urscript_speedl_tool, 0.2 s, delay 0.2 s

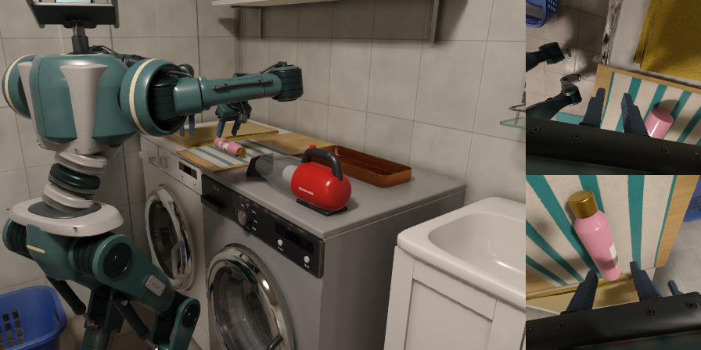R -126 338 1481, -29 86 41, -82 -1 -57, 49. L -274 347 1526, -1 100 1, 81 0 58, 26. Base. Camera 1276, 0 32 95, 100 0 0

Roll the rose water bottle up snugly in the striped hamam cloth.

speedl(in_tool([0.137, 0.113, -0.044, 0.01, 0.68, 0.00]), a=5) # right
rq_move(178) # right
speedl(in_tool([0.000, 0.000, 0.000, 0.00, 0.00, 0.00]), a=5) # left
rq_move(195) # left
set_base([0.000, 0.000, 0.00])
